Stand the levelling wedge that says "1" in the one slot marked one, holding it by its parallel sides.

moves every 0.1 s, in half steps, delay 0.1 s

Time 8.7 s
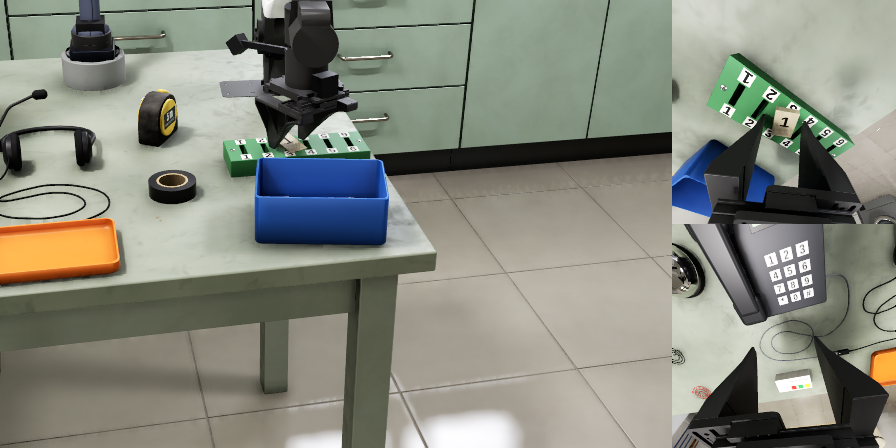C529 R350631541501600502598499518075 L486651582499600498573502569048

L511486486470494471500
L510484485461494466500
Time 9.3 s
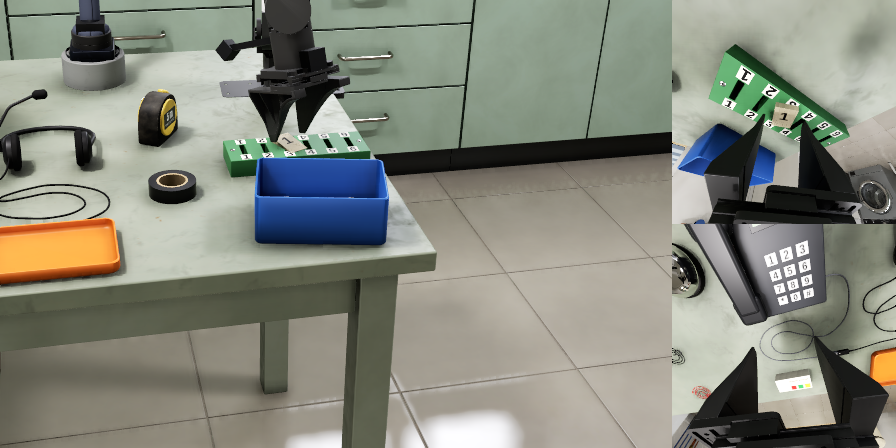C529 R350631541501600502598499518075 L486649582517596478573503569048

L512490484454492461500
L512488484453492463500
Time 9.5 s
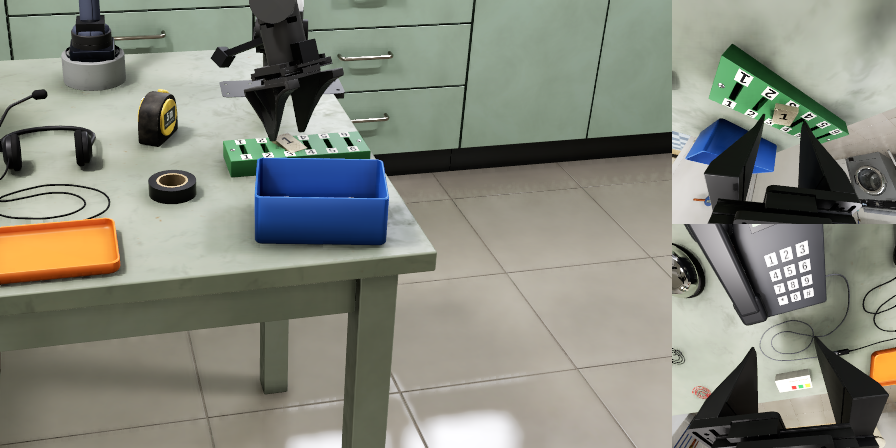C529 R350631541501600502598499518075 L486649582525592470573503568048

L510492487456494465500
L505496494461494472500
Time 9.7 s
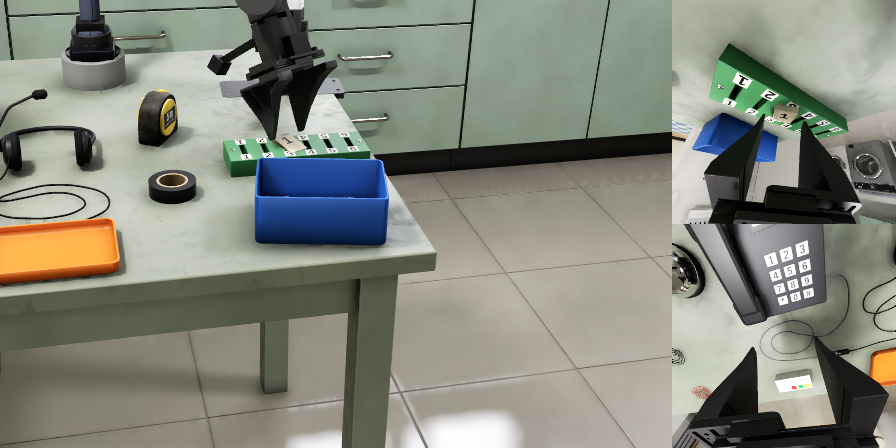C529 R350631541501600502598499518075 L486649583533585459574504568048

L504502498473496479500
L502506501486498489500
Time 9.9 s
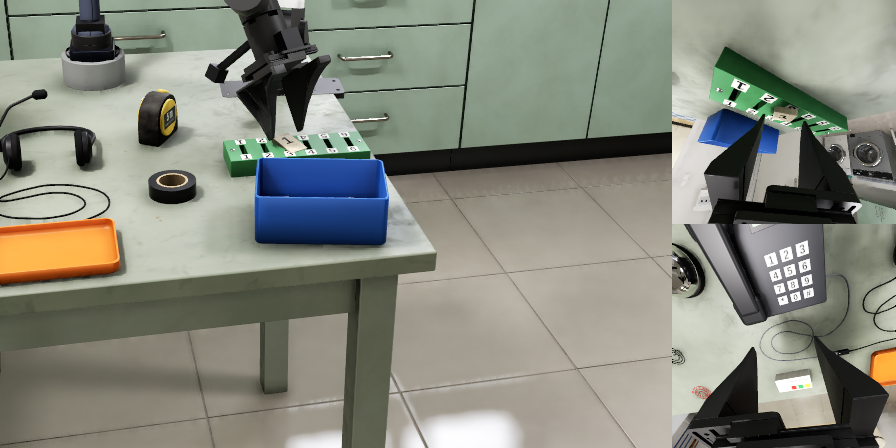C529 R350631541501600502598499518075 L485649583537581455574504567048

L504504498
hold
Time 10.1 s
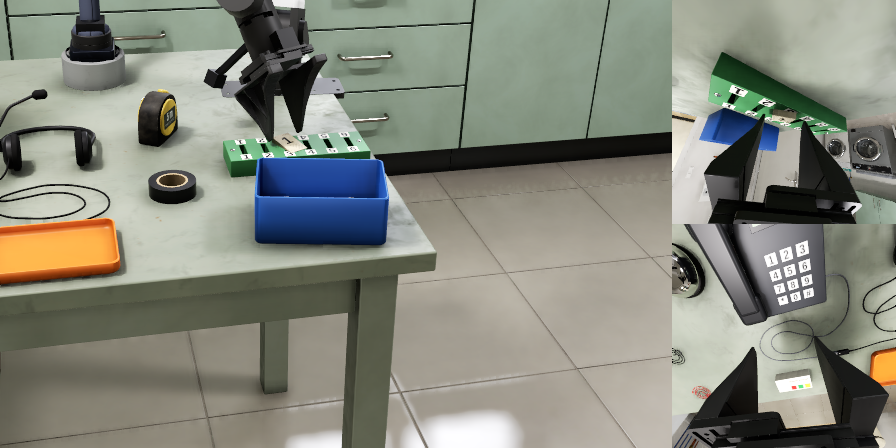C529 R350631541501600502598499518075 L485650584539579453574503567048

L501500498
hold
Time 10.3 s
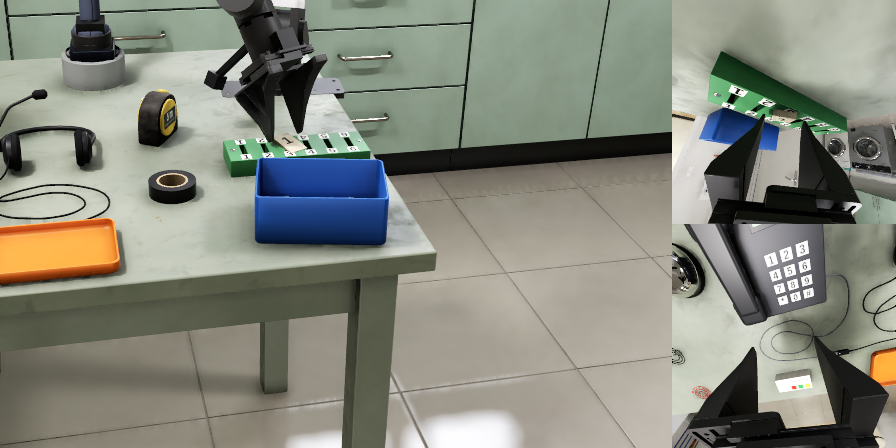C529 R350631541501600502598499518075 L485650583539579453574504567048

L502502501
L500510503498498499500
L501518506501498498493
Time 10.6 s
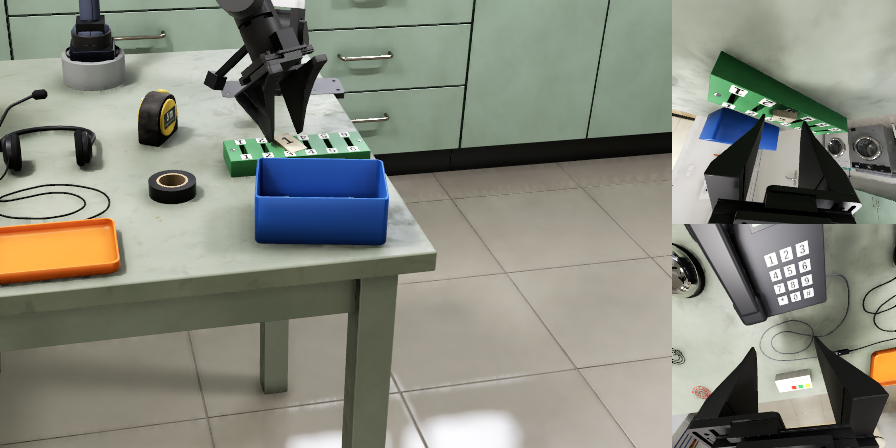C529 R350631541501600502598499518075 L485650583539579452574504567048

L499518504
L500516503501498498493
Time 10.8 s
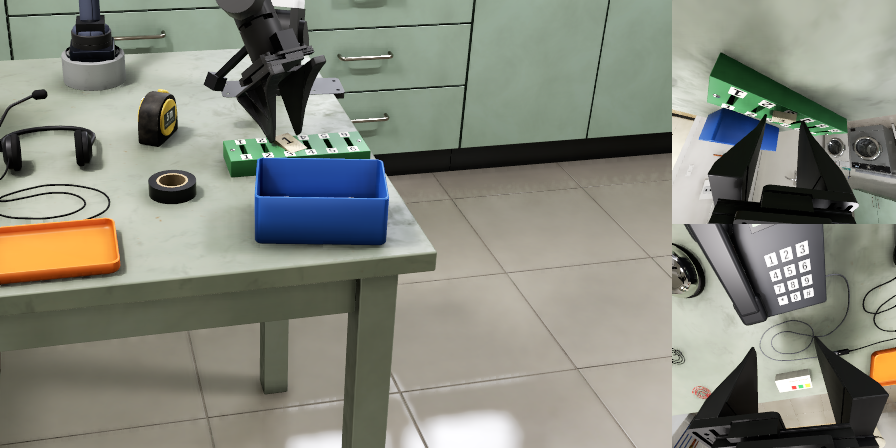C529 R350631541501600502598499518075 L485651584539579453574504567041

hold
L502510501501498498493
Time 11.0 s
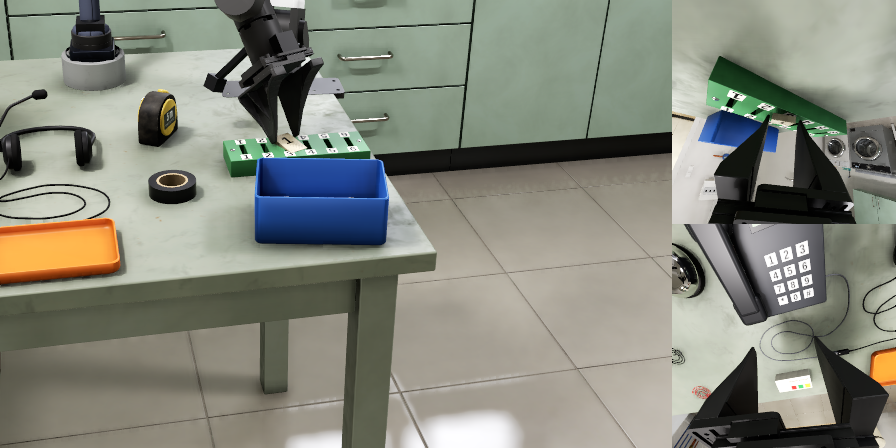C529 R350631541501600502598499518075 L485651584539579453574503567037

hold
L500510503501498498493
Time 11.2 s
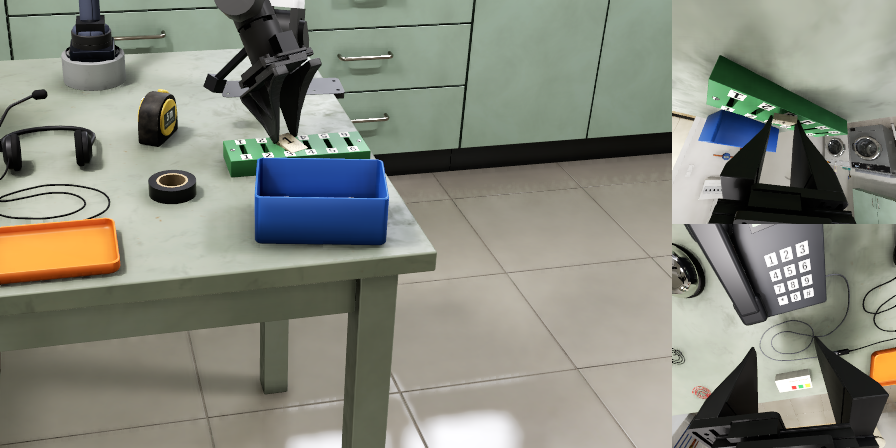C529 R350631541501600502598499518075 L485651583540579453574503567030

hold
hold
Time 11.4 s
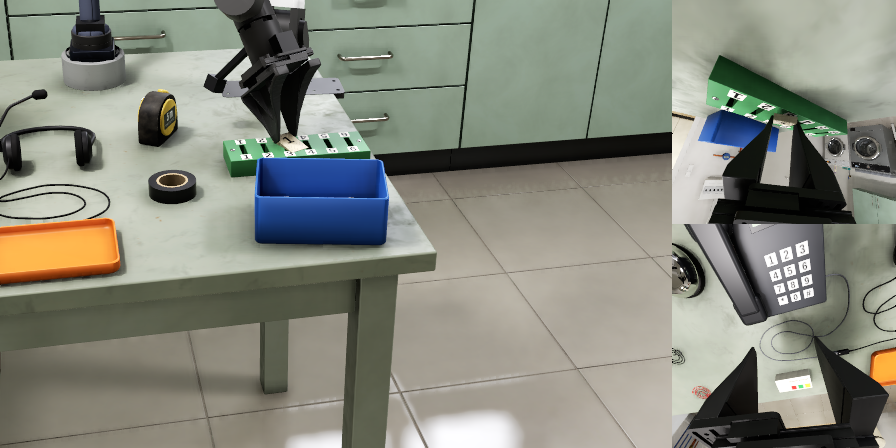C529 R350631541501600502598499518075 L485651583540579453574503567027

hold
L493500512507494513493
L485490519514488527504
L479476519516480541500
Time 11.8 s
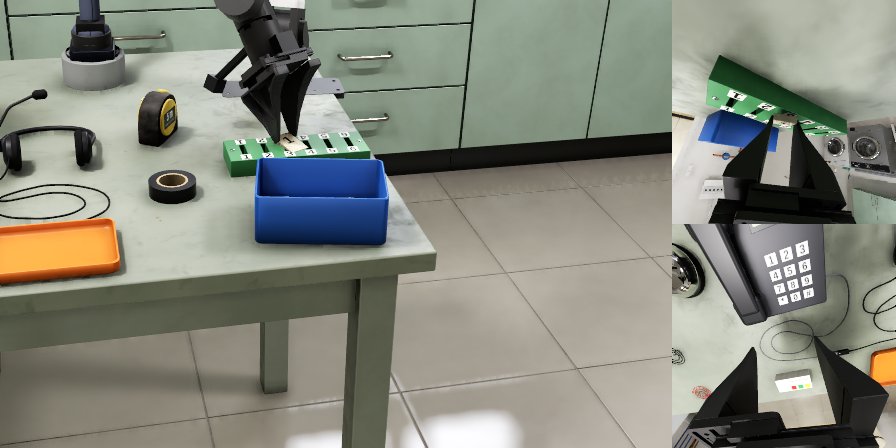C529 R350631541501600502598499518075 L486651583540579453573504568027

L475464516519476551500
L472462506516472554500
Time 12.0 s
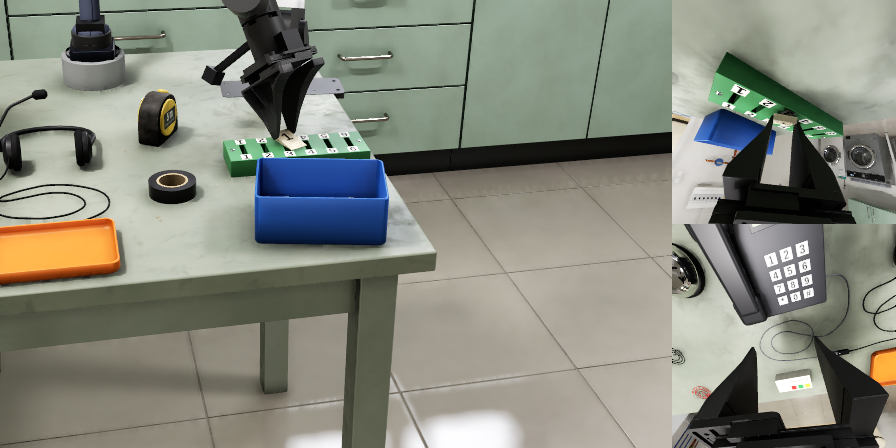C529 R350631541501600502598499518075 L485648584533584458568509573027

L470468502515470555500
L466480501515470555500
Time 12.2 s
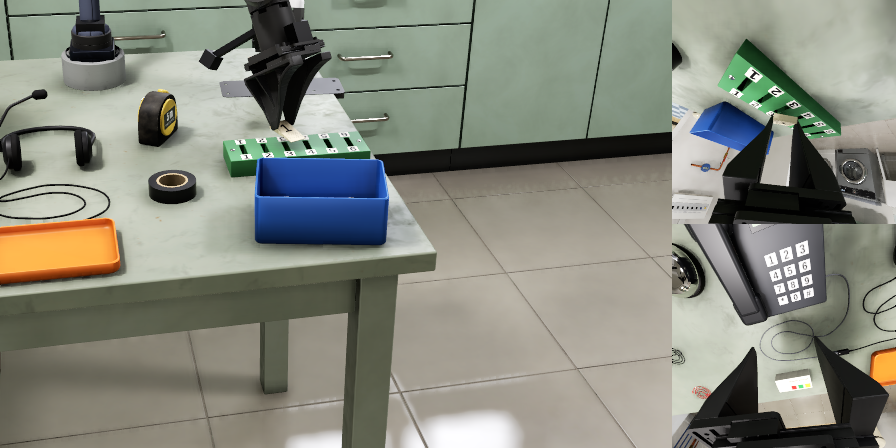C529 R350631541501600502598499518075 L484645583526588462562515577027

L465486503515470555500
L464486500515472555500
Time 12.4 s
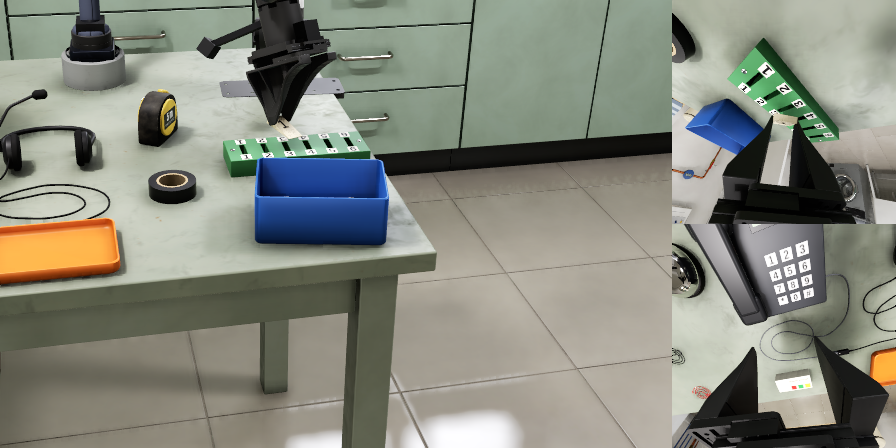C529 R350631541501600502598499518075 L483644583519592466554519582027

L467482494515472555500
L467480489513470554500
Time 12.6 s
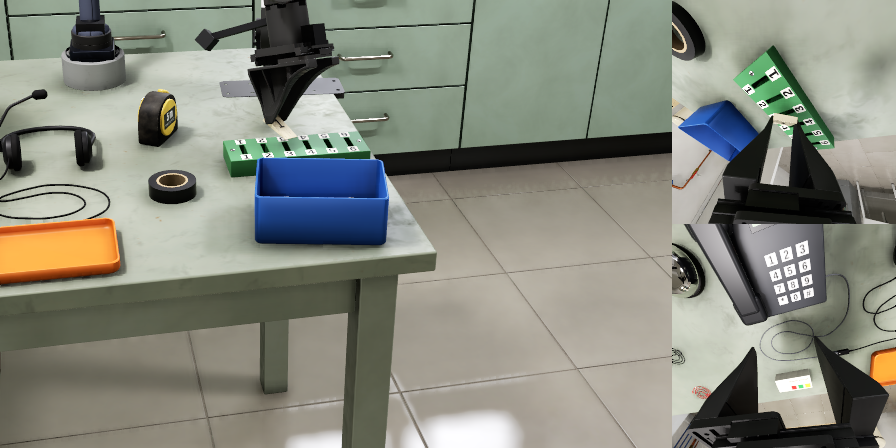C529 R350631541501600502598499518075 L482644583512594469548522585027

L466478488513470554500
L467478489513470554500
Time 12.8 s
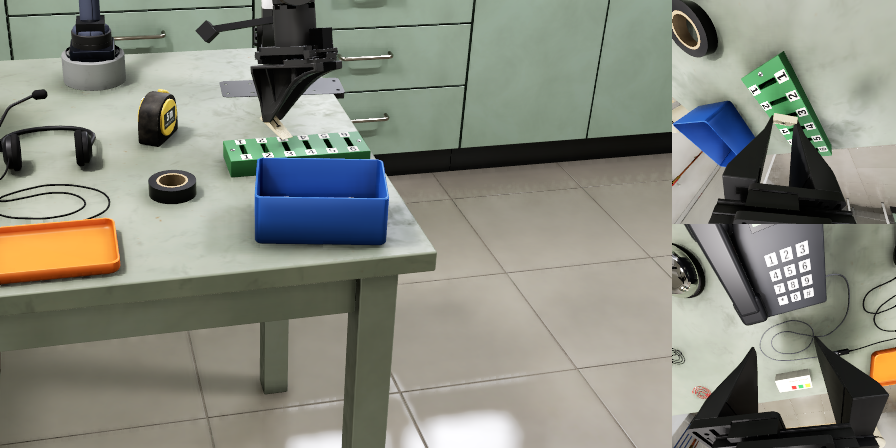C529 R350631541501600502598499518075 L480642582501596473537525589027

L467478489513470554500
L472478488513470554500
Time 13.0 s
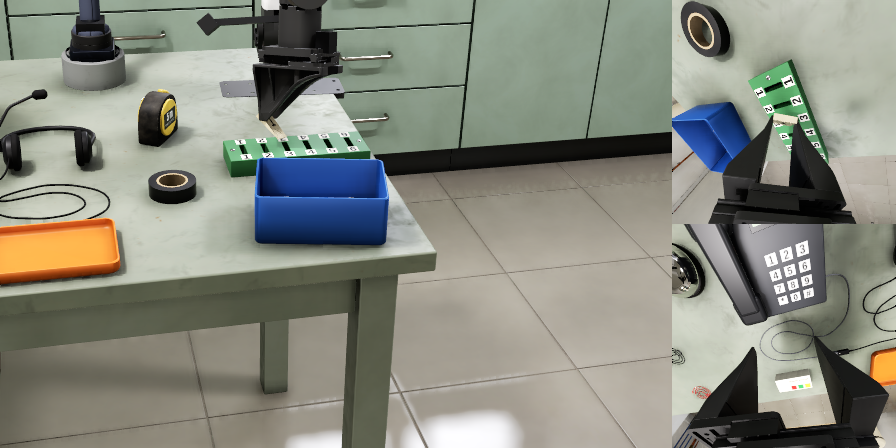C529 R350631541501600502598499518075 L479642581494597475531526592027

L471476485513470554500
L472474483513470554500
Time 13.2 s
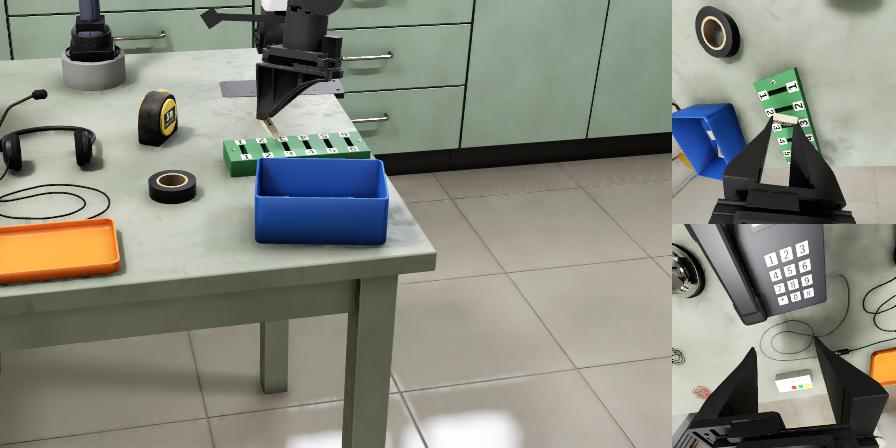C529 R350631541501600502598499518075 L478641581483596477519526595027

L472472483510470554500
L474472482510470554500
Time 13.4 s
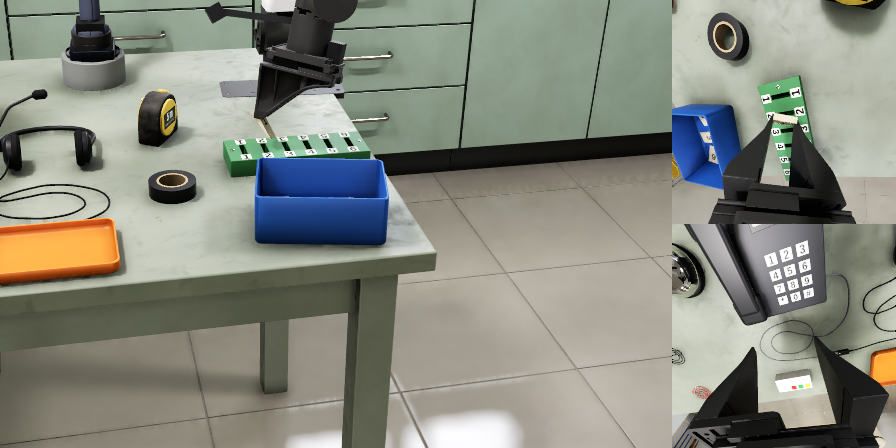C529 R350631541501600502598499518075 L476640580474594479510525596027

L475472483510470554500
L475472480510470554500
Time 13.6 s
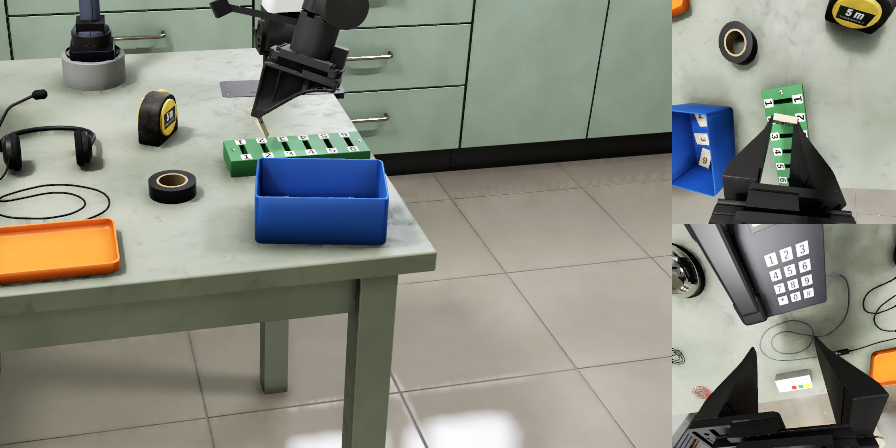C529 R350631541501600502598499518075 L476639579467592479503523597027

L475472480512468556500
L474476484513468554500
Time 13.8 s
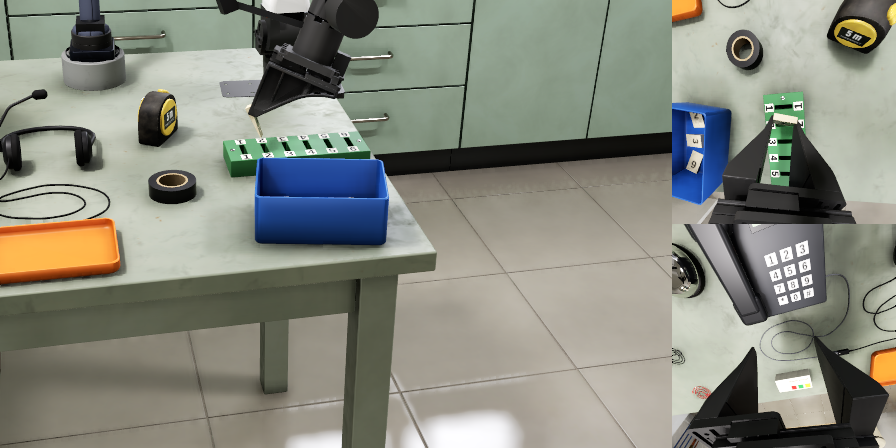C529 R350631541501600502598499518075 L474638579459589479494520598027

L476484488515468555500
L479494488514470552500
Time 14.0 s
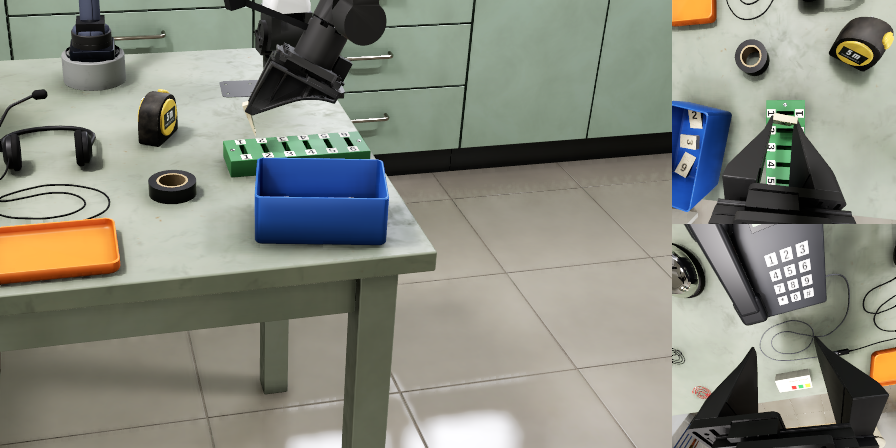C529 R350631541501600502598499518075 L473636577451584477485517597027

L483506489511474547500
L489518491508480535500
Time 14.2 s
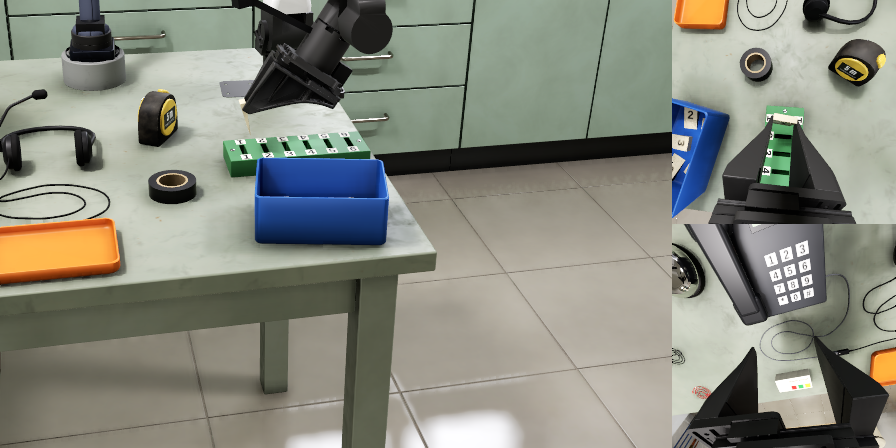C529 R350631541501600502598499518075 L472636577443579477477512597027

L495526493504488521500
L497524498
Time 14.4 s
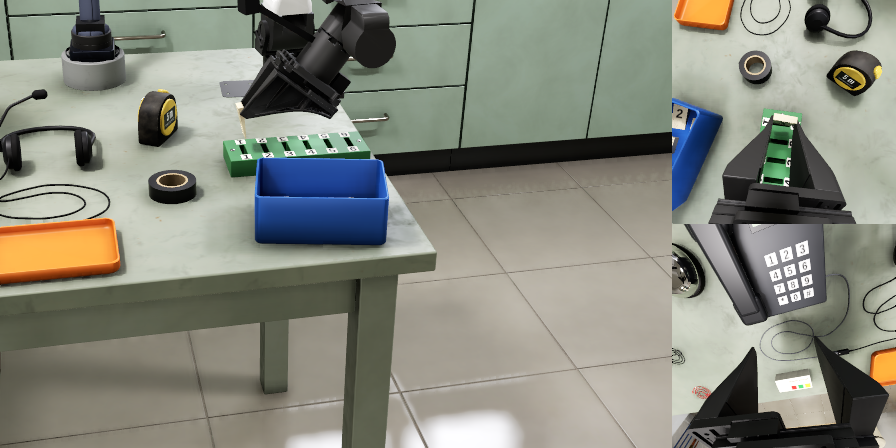C529 R350631541501600502598499518075 L471638577439575476472508596027

L497518500502496507500
L497512500
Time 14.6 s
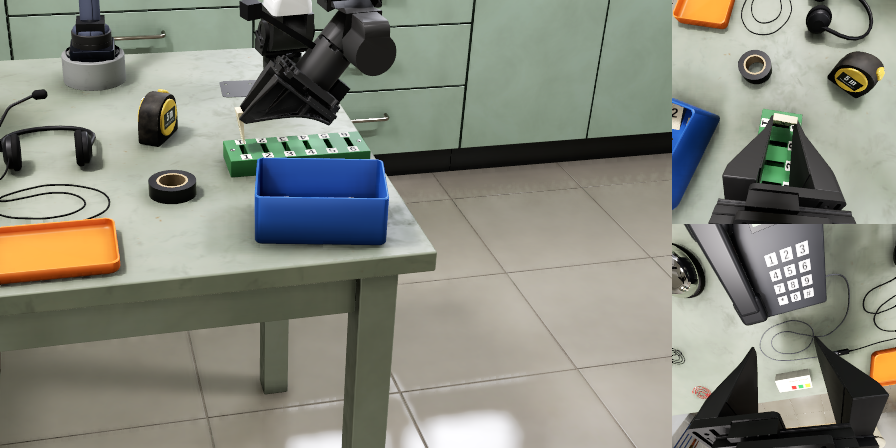C529 R350631541501600502598499518075 L471639577438574476471507596027

hold
hold
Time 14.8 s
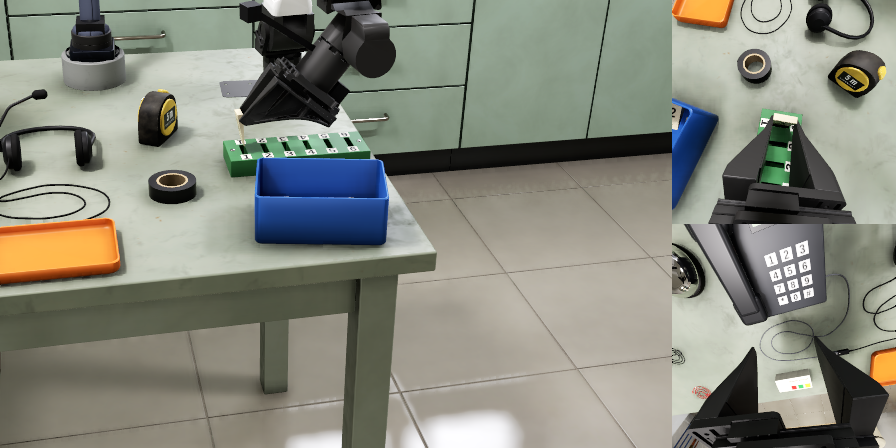C529 R350631541501600502598499518075 L471640577438574476471507595027

hold
L500508497502498507500
L502510494501496508500
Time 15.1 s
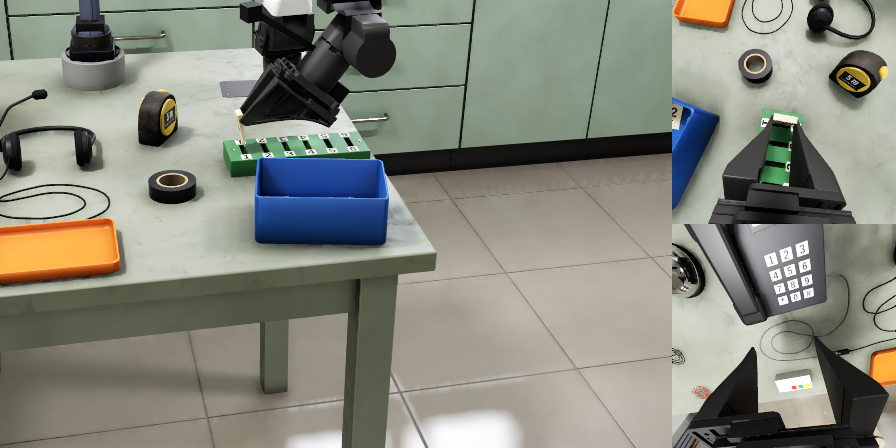C529 R350631541501600502598499518075 L471640576438574475471507595027

L502516494
L501518496501498508500
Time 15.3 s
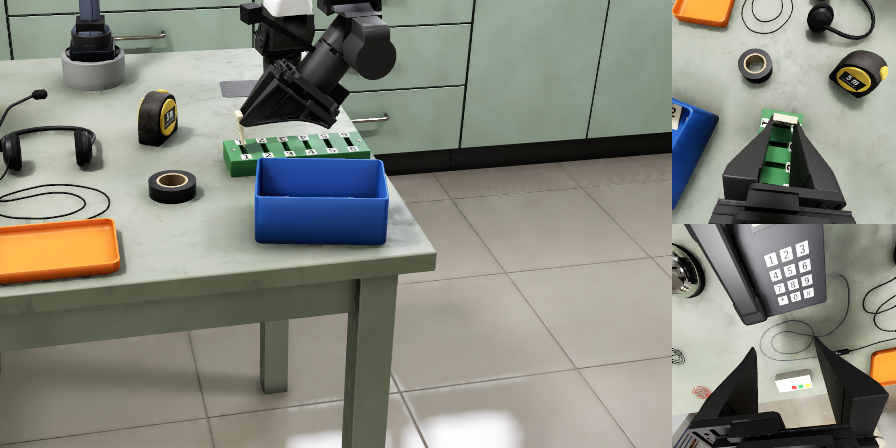C529 R350631541501600502598499518075 L471640576437574476471507595027

L499518502
L498520506
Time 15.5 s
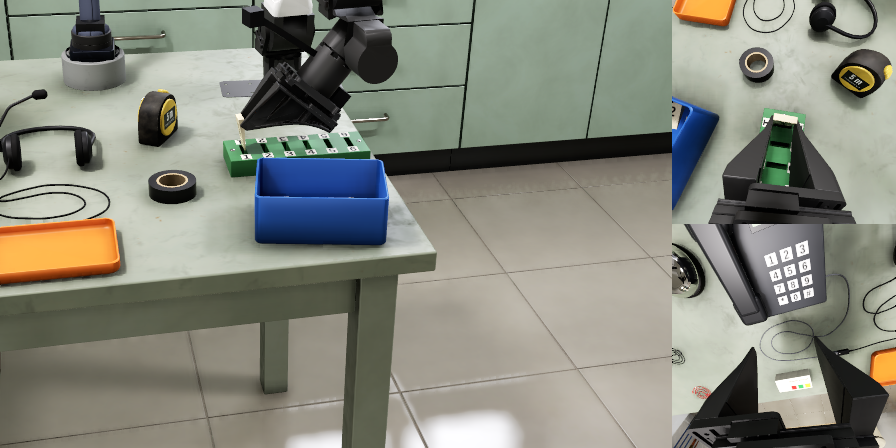C529 R350631541501600502598499518075 L471641576437573475470506595027

L496518512505498507500
L494516513508498506500
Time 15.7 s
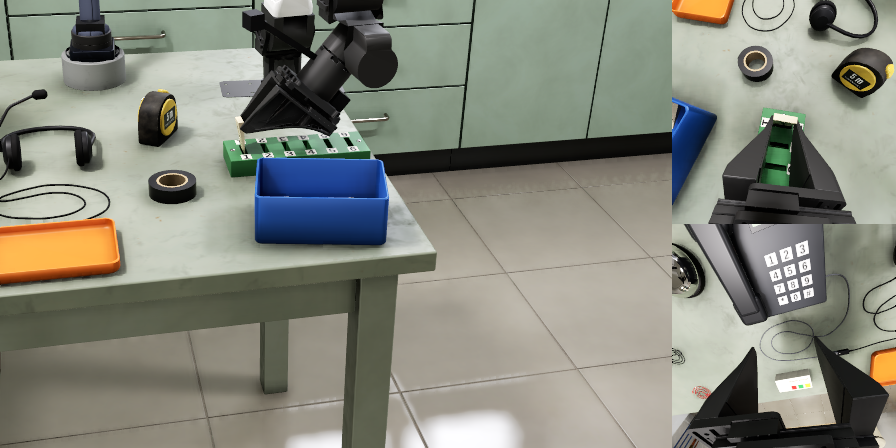C529 R350631541501600502598499518075 L471642576436573476470506595027

L496512505513498506500
L500512497519498505500
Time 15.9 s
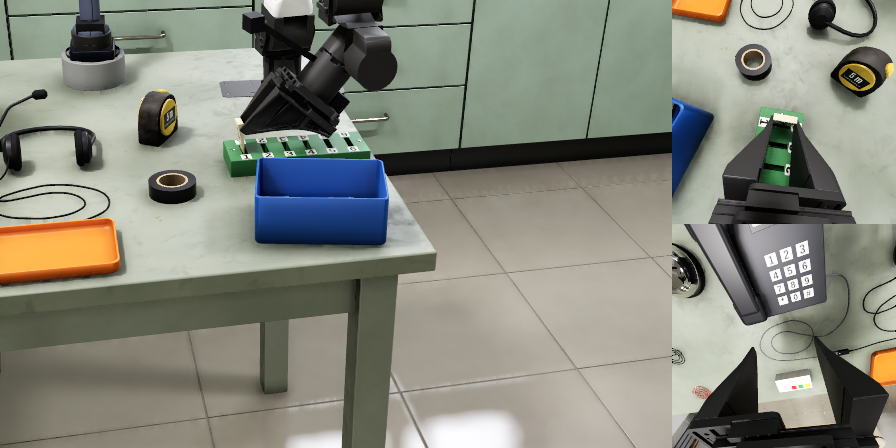C529 R350631541501600502598499518075 L471643577436573476470505595027

L501520493522500505500
L502524491523500503500
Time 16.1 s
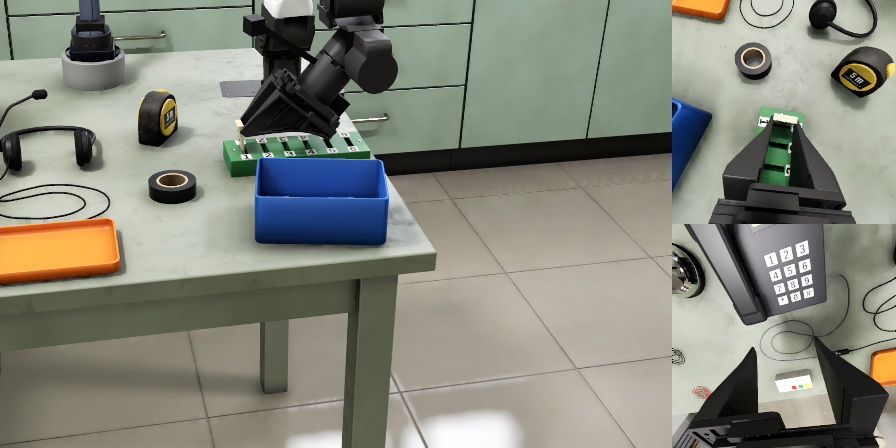C529 R350631541501600502598499518075 L471644576435573478470502595027

L502526491
L501524496513502500500
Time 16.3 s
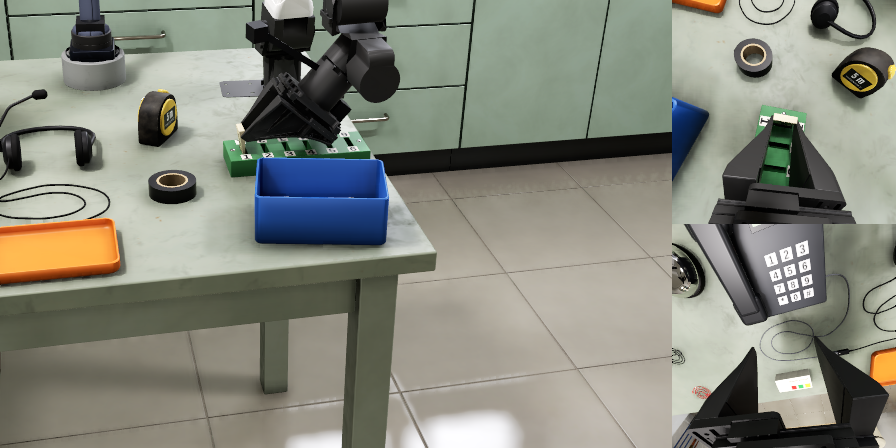C529 R350631541501600502598499518075 L471645576434573482470497595027

L501518496
hold
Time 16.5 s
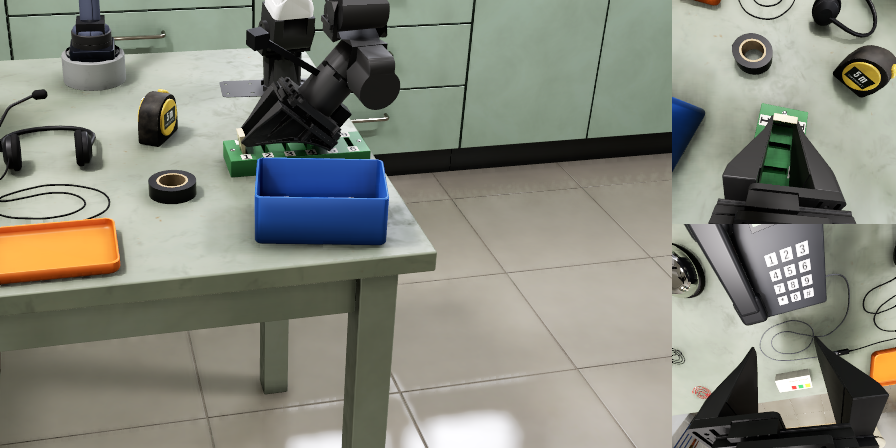C529 R350631541501600502598499518075 L471647576434573484470494595027

hold
L500510497504502498515
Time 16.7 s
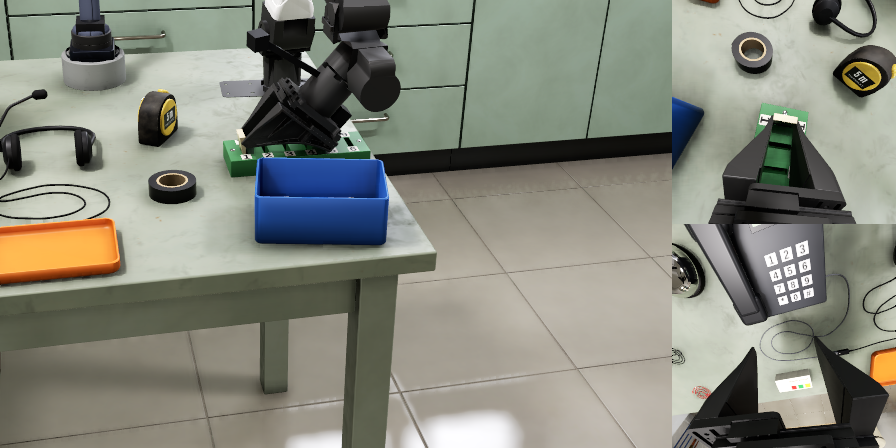C529 R350631541501600502598499518075 L471647576434573484470494595027

hold
hold
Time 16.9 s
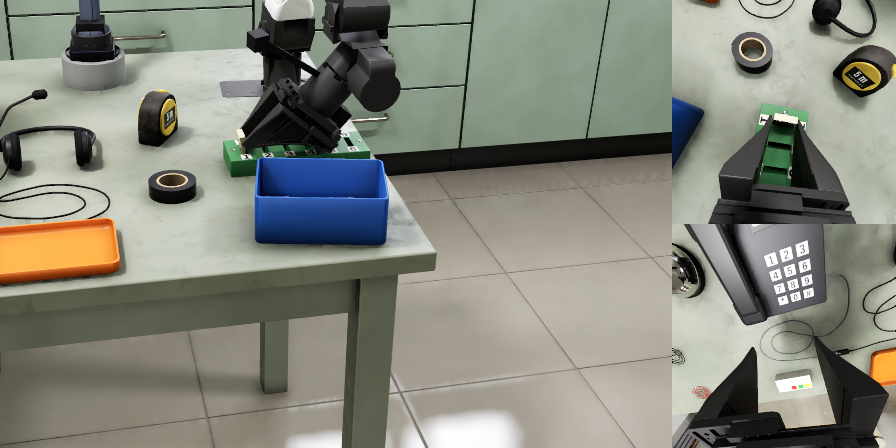C529 R350631541501600502598499518075 L471647576434573485470493595042

L501506496
L505486504501502498528
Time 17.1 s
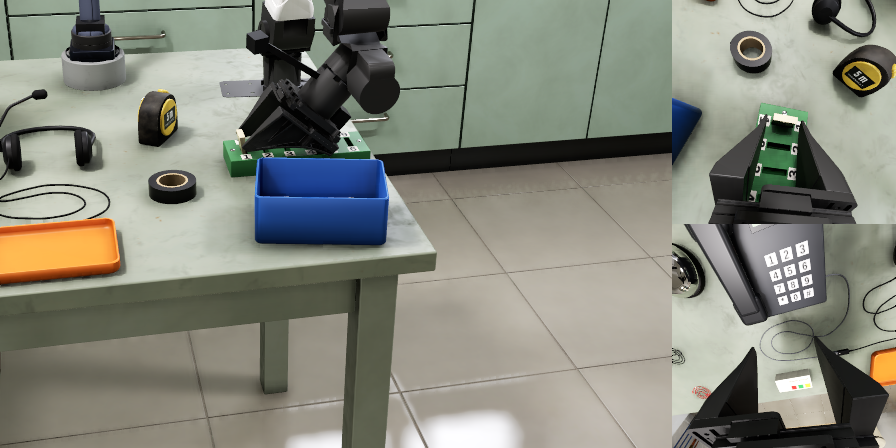C529 R350631541501600502598499518075 L471647576434573485470493595042

L508452519503504500500
L519414531503506500500
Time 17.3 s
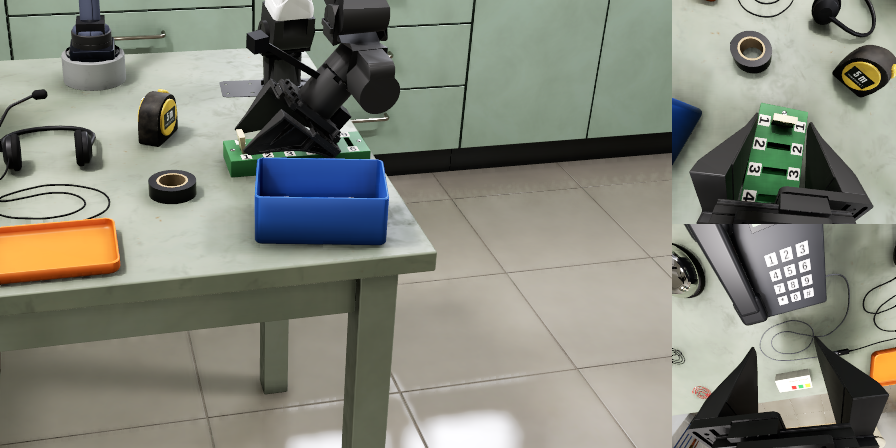C529 R350631541501600502598499518075 L471647576433573485470492595070

L537380534500506500500
L553370524494502498500
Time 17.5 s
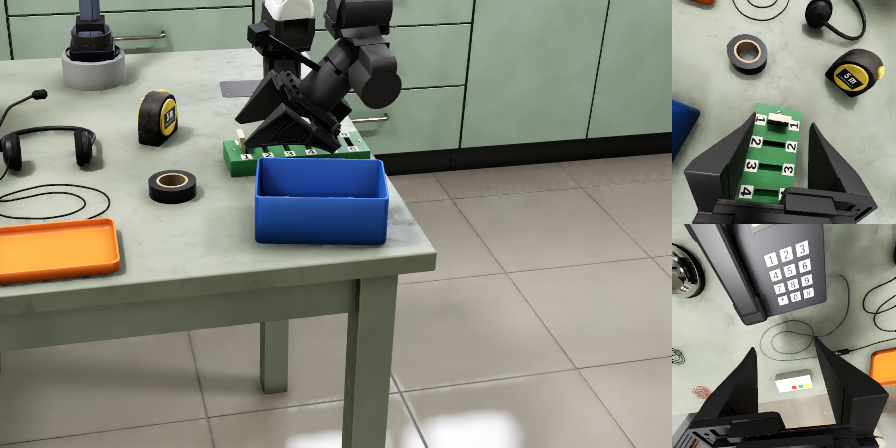C529 R350631541501600502598499518075 L472643577433573487471491595070

L558388510491500495500
L542424508494500495500
